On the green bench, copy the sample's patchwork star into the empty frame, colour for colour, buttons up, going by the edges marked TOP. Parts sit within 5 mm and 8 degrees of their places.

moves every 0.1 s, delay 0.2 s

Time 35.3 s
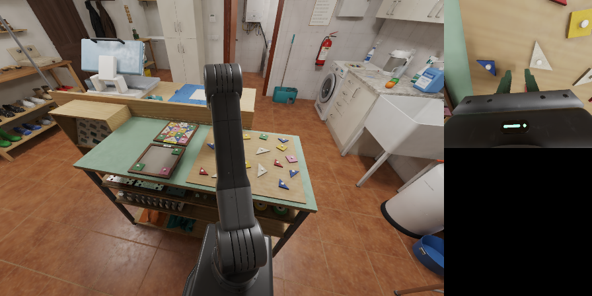C542 R508648440500600500600500506028e502541362 E511542

R544499526
R543501526
R541504525
R531510518
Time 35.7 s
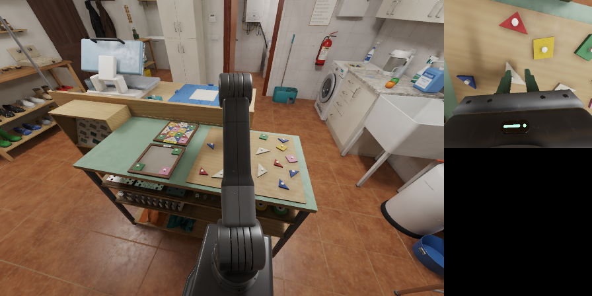C542 R528648452500600500600500506028e512551371 E511542

R519514511
R508509504
hold
hold
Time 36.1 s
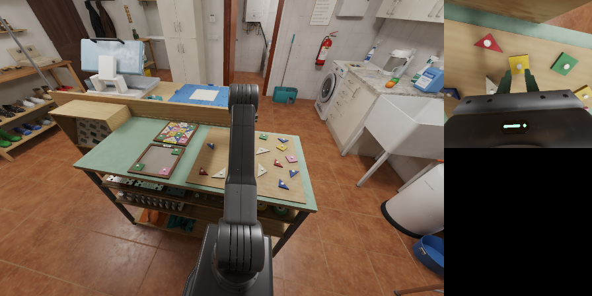C542 R539652459500600500600500506028e516558376 E511542

hold
hold
R499504499
R499508499
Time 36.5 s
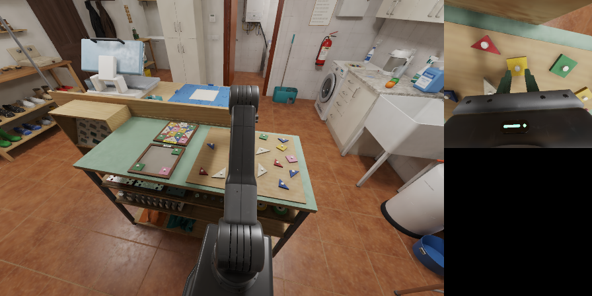C542 R539653459500600500600500506028e517559376 E511542

R499512499
R500513499
R500512499
R500509499
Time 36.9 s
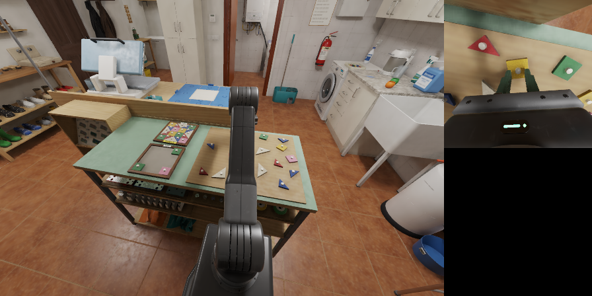C542 R539657459500600500600500506028e516560377 E511542

R500505499
hold
hold
hold
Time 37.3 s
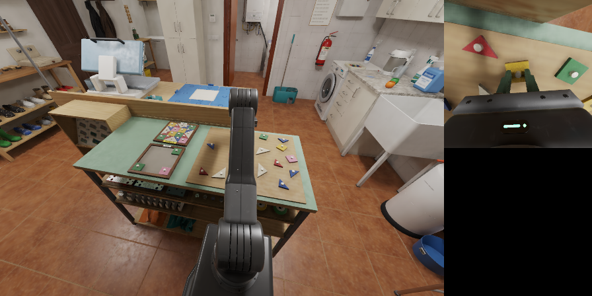C542 R539661459500600500600500506028e517562378 E511542

hold
R500499499500500500472
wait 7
R499487499
R495475498
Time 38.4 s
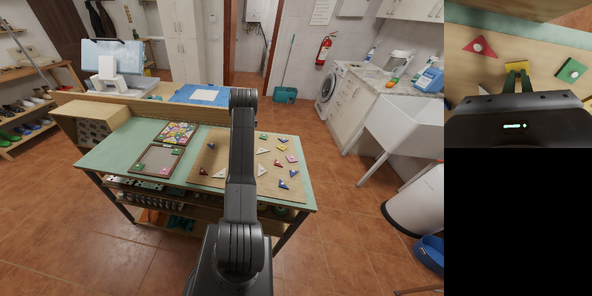C542 R539661459500600500600500506012e517562378 E511542

R482470496
R467474493500501500500
R456482490500502500500
R451492489500503500500
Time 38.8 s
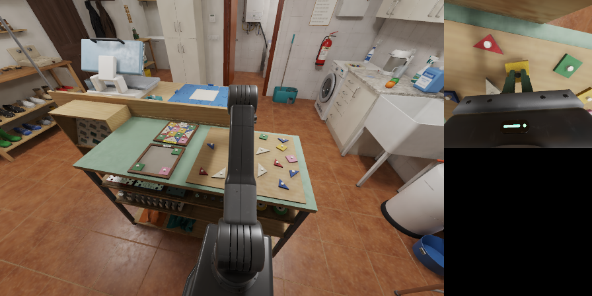C542 R534651458500600500600500506012e512555374 E511542

R449498489500503500500
R448499489499503500500
R449499489500503500500
R449500489500504501500
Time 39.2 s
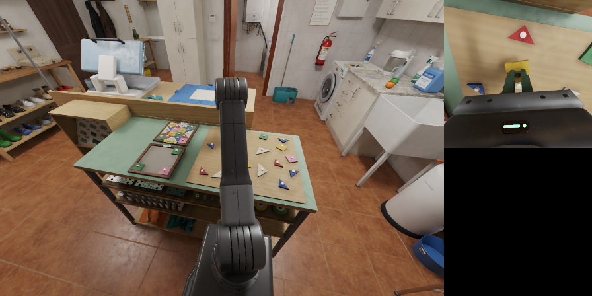C542 R515648455500600500600500502012e504551370 E511542

R449499489500504501500
R450499489500503500500
R450499489500503500500
R449499489500503501500
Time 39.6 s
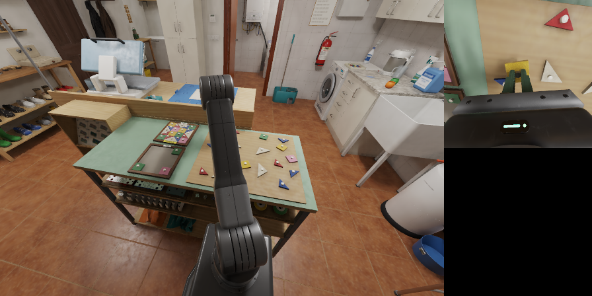C542 R489648450500600500600500496012e490548366 E511542

R449499489500503501500
R449499489500503500500
R450499489500503500500
R450499489500503501500
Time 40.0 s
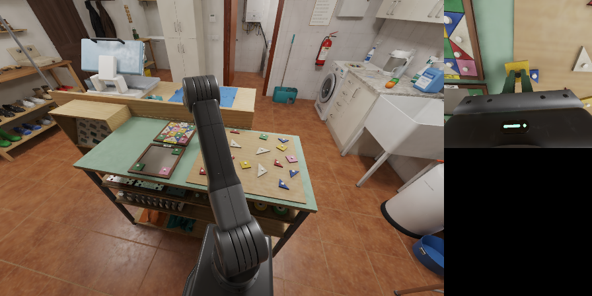C542 R469648446500600500600500492012e481548364 E511542

R450499488500503501500
R449499488500503500500
R449499489500503500500
R450499489500504501500
